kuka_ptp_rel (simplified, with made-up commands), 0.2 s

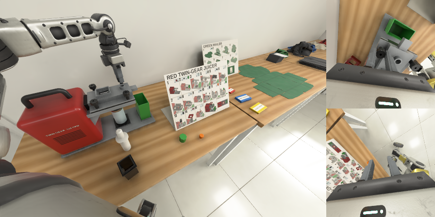R joints 128 64 -103 107 -67 106 109, 380 -300 357, 0 1 -100, -91 -42 0, 38. L joints 109 55 -108 77 -79 90 -13, 505 371 243, 0 0 -100, -55 -84 0, 25. Torso joints 438. Base. Head 18 45. Camera 117 25 513, 67 22 -71, 31 -95 0

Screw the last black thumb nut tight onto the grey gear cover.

R: PTP_REL {A1 -0.03, A2 0.03, A3 -0.02, A4 0.08, A5 -0.03, A6 -0.06, A7 0.03}
L: PTP_REL {A1 -0.09, A2 0.00, A3 0.02, A4 -0.01, A5 -0.03, A6 -0.02, A7 -22.87}
L: GRIP(0.4)
